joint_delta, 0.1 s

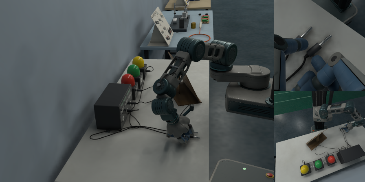R joints -16 -56 63 73 -23 75 -6, 268 380 10, -26 -48 -84, -23 87 -43, 15, tips 0 -41 157, -24 0 99, 0 -7 143, -21 0 125. Torso joints 590. Base. Camera -118 1488 833, 45 -78 -44, -88 -48 -6

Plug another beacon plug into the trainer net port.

R503496508497507494494501t500500500i500500500m500500500r501500500 B500500500
